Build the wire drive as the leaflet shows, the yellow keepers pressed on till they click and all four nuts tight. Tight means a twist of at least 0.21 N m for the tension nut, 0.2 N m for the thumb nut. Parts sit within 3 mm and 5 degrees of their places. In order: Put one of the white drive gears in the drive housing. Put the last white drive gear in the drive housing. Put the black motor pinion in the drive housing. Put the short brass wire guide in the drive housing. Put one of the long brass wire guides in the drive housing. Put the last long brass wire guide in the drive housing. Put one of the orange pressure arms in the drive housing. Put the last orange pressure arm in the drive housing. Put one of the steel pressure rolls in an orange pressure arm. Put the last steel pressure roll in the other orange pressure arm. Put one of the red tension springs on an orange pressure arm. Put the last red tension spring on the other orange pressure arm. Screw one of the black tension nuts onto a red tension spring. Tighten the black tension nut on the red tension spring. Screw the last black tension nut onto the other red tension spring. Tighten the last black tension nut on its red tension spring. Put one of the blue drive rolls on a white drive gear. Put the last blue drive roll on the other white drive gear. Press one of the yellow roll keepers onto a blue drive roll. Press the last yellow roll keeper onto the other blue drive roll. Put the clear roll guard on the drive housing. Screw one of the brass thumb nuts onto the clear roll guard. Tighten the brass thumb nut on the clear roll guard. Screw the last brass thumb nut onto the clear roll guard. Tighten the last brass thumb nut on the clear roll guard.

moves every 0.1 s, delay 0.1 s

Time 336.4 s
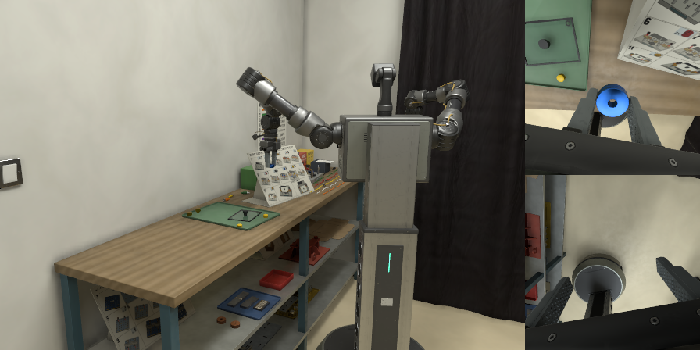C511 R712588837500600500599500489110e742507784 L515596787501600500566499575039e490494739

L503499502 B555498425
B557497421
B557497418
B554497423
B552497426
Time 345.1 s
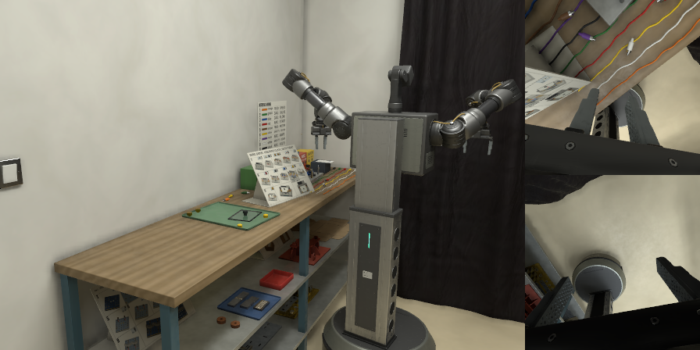C511 R788589826500600500580500440110e786507765 L586590881500600500599500513036e541492843

R497498499 L497499498 B473499540
L495499497 B464498552
R496497499 B457498563
L497500497 B452497569
R500500499 B448496576
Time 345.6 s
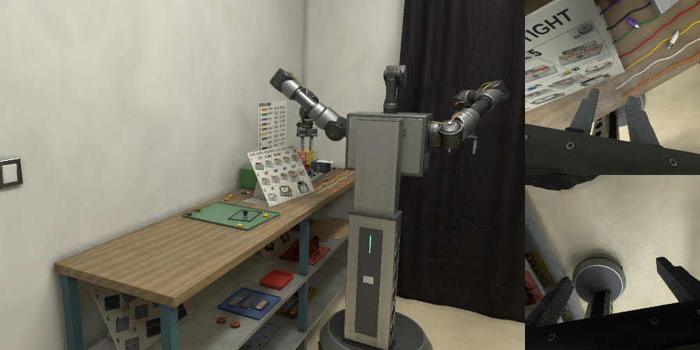C511 R764588835500600500589500454110e771507776 L555590854500600500596500529036e516492805

B446496579
B446496578
R500499499 B447496575
B450497572
B454497565
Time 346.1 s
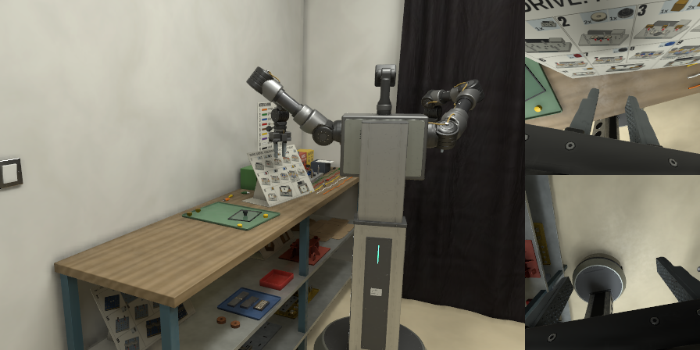C511 R723588840500600500598500481110e746507785 L517590800501600500584499555036e494492743

B461498556
B469498545
R502501501 B478499531
L502500504 B487499518
R503502502
